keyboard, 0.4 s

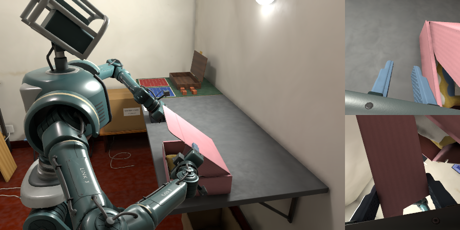R 52 496 791, 7 15 99, -64 77 -7, 70. L 12 536 1121, 72 69 3, -3 8 -100, 31. Base. Camera 666, 0 40 92, 100 0 0

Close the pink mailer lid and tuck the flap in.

R> x5 L> d20 r38 w7 i6 e10 j5 z8
